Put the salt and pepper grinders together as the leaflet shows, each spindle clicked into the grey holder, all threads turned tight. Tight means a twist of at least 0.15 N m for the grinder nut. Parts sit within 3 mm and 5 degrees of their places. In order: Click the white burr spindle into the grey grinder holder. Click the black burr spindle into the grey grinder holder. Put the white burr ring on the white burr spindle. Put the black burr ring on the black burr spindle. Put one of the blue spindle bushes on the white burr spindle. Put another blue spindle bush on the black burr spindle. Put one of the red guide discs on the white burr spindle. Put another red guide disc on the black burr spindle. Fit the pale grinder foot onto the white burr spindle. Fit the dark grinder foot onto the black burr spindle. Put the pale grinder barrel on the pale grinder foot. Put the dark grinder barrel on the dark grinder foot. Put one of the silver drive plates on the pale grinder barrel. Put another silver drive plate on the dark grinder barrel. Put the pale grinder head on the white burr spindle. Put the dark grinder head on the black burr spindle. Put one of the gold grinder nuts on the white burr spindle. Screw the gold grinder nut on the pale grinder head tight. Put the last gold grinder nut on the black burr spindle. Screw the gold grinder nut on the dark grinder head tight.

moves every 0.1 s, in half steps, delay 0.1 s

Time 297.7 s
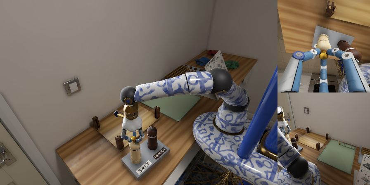C534 R487652377499600500588501548023t500481646i515510646m482510647e568578375

R500500500502440499500t500498500i502501500m498501500
R500500500502410499500t500497500i503501500m497502500
R500500500502394499500i503502500e500490517
R503500500502390499500t500498500i503501500
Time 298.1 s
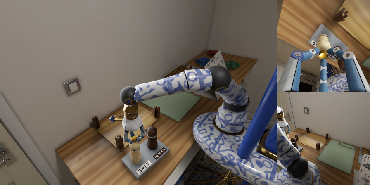C534 R487652377499600501546500589029t500477646i518511646m479511647e568576378

R503500500502390499500i503501501
R501500502500390497500t500499501
R500500500500390497500i502501501
R500500500500390497500t500499500
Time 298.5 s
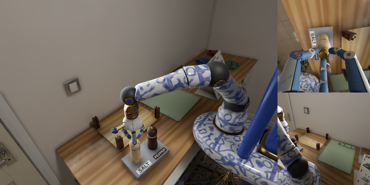C534 R488652377499600501469499595033t500476647i520512647m478512647e567574383

R500498500500390500500e499494518
R501498502500390500500
R500500500502390499500
R500500500502390499500
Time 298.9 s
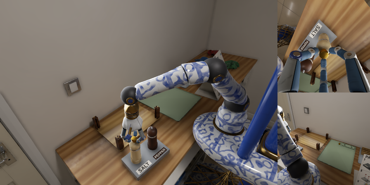C534 R488652377498600501415498553034t500475646i521513647m478512647e567573386

R500500500500390497500
R501498502500390497500
R501500502502390499500
R500500500502390499500
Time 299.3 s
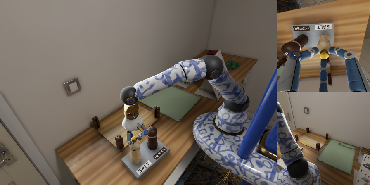C534 R488652377499600501403499476034t500475646i521513647m478512647e566572391

R500500500502390499500e495498514
R500500500500390497500
R500500500500390497500
R500500500500390500500
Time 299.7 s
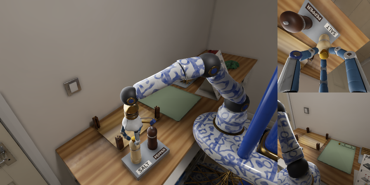C534 R488652377499600501449500414034t500475646i521513647m478512647e565571395

R500500500500390500500
R500498500502390499500
R500500500502390499500
R500500500500390500500e496500515
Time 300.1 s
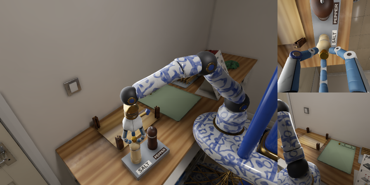C534 R487652377499600501526502403034t500475646i521513647m478512647e563571400

R501500502500390500500
R500498500502390499500
R500500500502390499500
R500500500500398500500
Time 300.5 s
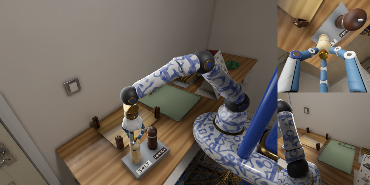C534 R487652377499600501587502451034t500475646i521513647m478512647e562571404

R501498502500434500500
hold
hold
R502500499
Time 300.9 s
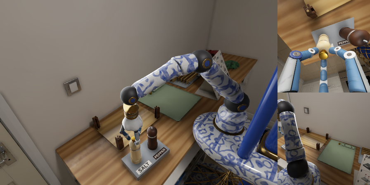C534 R487652377498600501599502488034t500475646i521513647m478512647e561572406

Rt500502500i497498500m503499500
R500500500500504500500t500505500i495497500m505498500
R500500500500506500500
R500500500500510500500t500505500i495497500m505497500
R500498500500514500500t500501500i499499499m501499499
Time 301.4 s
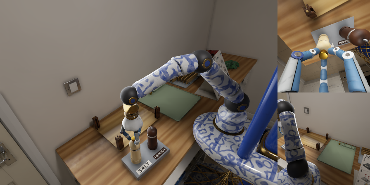C534 R488652377498600501599502486026t500479646i518510647m482511647e561572406

R500498500500518500500t500505498i493495496m508495496
R500500500500528500500t500510495i487492492m513492492
R501500502500560500500t500513494i483491491m517490491
R501498502498594501500m516490491
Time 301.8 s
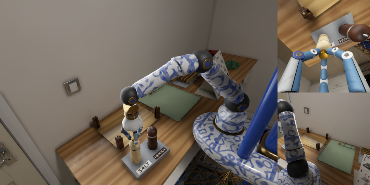C534 R488652377499600501596502472021t500481646i516508646m484510646e562572406

R501498502498612501500t500512494i483491491m516489491e509496476
R500498500498616501500t500513494i483491490m517489490
R498498501500616500500
R500498503500616500500
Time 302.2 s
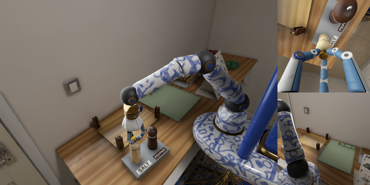C534 R488652377499600501543501410020t500482646i515508646m484510646e563571400

R501498502500616500500m517488490
R501498502498616501500
R500498503500616503500
R500498503501616502500
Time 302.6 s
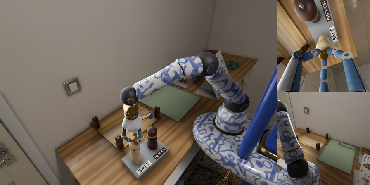C534 R488652377499600500472500404020t500482646i515509646m484510646e564571397

R500498503500616500500e507502472
R500498503498616501500
R501498502498616501500
R501498504500616503500
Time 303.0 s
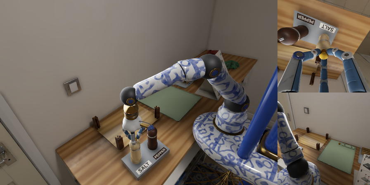C534 R488652377499600501410499457020t500482646i515509646m485510646e565571392

R501498504500616503500
R501498502498616501500
R501498502498616501500
R501498502500616500500e506508471
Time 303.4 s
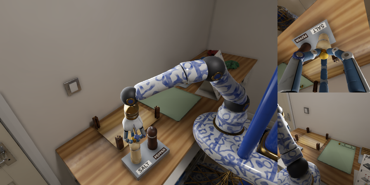C534 R487652377499600500412499548020t500482646i515508646m485510646e567572387

R501498502500616500500
R500498503500616503500i481492490m515488490
R501498502500616503500
R501498502500616503500
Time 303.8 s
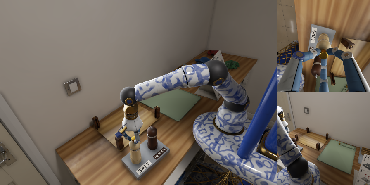C534 R487652377498600501477499597020t500481646i515508646m485509646e567574382

R501498502498616501500
R501496502498616501500e504516472
R501496502498616501500t500514493i483492491
R500496500501610502500
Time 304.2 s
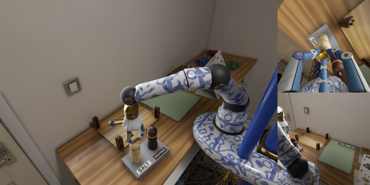C534 R488652377499600500548501588020t500481646i514509646m484508646e568576378

R500498500501580502500
R500498500500548500500
R501496502500522500500
hold
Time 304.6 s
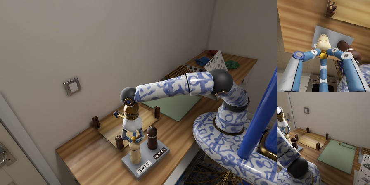C534 R488652377499600501589501546020t500482646i514509646m484509646e568578374

hold
hold
Ri484490491m518489490
hold
R501494502
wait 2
R501494502500496500500t500510495i488493493m514492492
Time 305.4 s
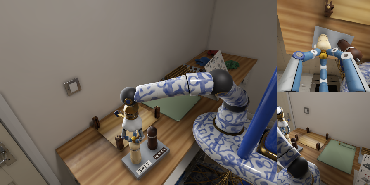C534 R488652377499600501590500543020t500482646i514509646m484509646e568578374

R501494502500490500500t500504499i496497498m505497498
R501494502500482500500t500499500i501500500m500501500
R501494502500470500500t500499500i501501500m499501500
R500496500500440500500t500499500i502501500m499501500
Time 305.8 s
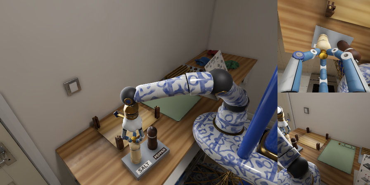C534 R488652377499600501587500549022t500480647i514509646m482509647e568578375

R500500500500410500500t500498500i502501500m498501500
R500502500502394499500t500496499i504502500m497502499
R501500502502390499500
R500500500500390497500t500498500i504502500m498502500e496492518
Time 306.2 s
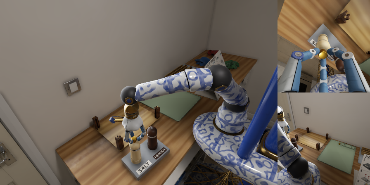C534 R488652377498600501547500588027t500478646i517511646m480510647e568576379

R500500500500390497500i503501500
R500500500502390499500i503501500
R503498500502390499500
R503498500500390497500
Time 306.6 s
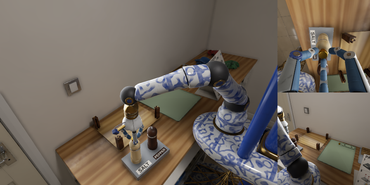C534 R487652377499600501469499595033t500475646i520512646m478512646e567574383

R500500500500390497500
R498500501500390500500
R500500500500390500500e498496517
R503498500500390497500
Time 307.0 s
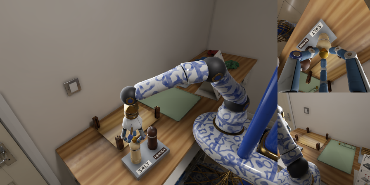C534 R488652377498600501407498536034t500476646i522513646m478512647e567572389

R502500499500390497500
R500500500502390499500
R500500500502390499500
R500500500502390499500m500501500
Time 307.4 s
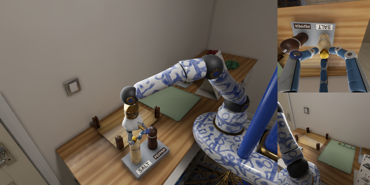C534 R488652377499600501406499467034t500476646i522513646m478512647e566571392

R500500500502390499500
R500500500499390498500
R500498500499390498500e496498515
R501500502502390499500
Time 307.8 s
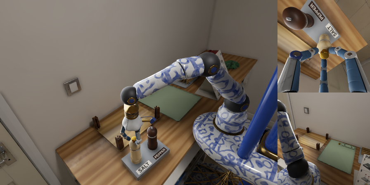C534 R488652377499600501457500409034t500475646i522513646m478513647e564571397

R502500499502390499500
R500500500502390499500
R498498501500390500500
R500498500500390500500
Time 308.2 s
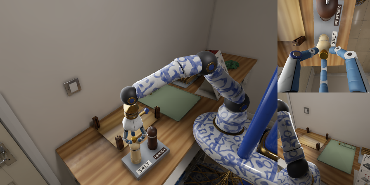C534 R488652377499600501544502410034t500475646i522513646m478513647e563571402

R500500500500390500500
R501500502502390499500
R501500502502398499500
R500500500500434500500
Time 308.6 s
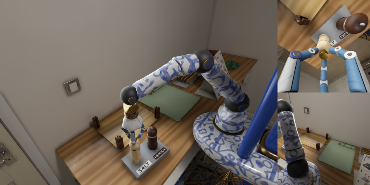C534 R488652377499600501595502468034t500475646i522513646m478513647e562572406

R500500500500474500500
hold
R502498499
hold
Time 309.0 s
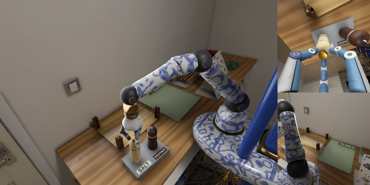C534 R488652377499600501599501488034t500475646i522513646m478513647e561572407

hold
R500502500
hold
hold
hold
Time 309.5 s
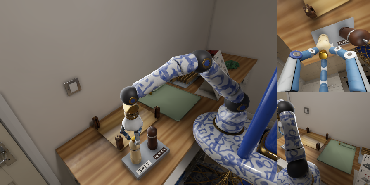C534 R488652377499600501599502488034t500475646i522513646m478513647e561572407

R500500500500502500500t500504500i496498500m504497500
R500500500500506500500
R500500500500510500500t500504500i496498500m504497500e504498492
R502498499500514500500t500504500i496497500m505497500
R500498500500518500500t500504500i496497500
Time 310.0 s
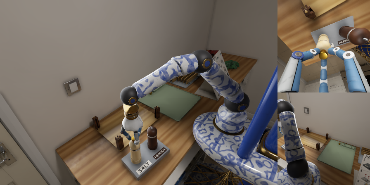C534 R488652377499600501598502483026t500479646i518511646m482510647e561572406

R500500500498528501500t500504498i496497498m505497497
R501500502498562501500t500506497i493496496m508495495
R501500502500596500500t500507496i491495495m509493494
R500500500500612500500t500509496i490495495m511492494
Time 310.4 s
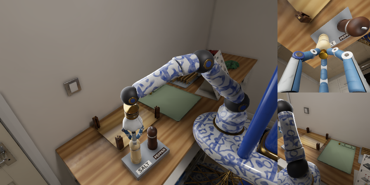C534 R488652377499600501582502442021t500481646i515509646m484510646e562571404

R501498502500614500500t500510495i489494494m512491493
R501498502498616501500t500511495i487493493m514490492
R501498502498616501500t500512494i486492491m516489490
R501498502498616501500t500513494i485491491m517488490e508500474
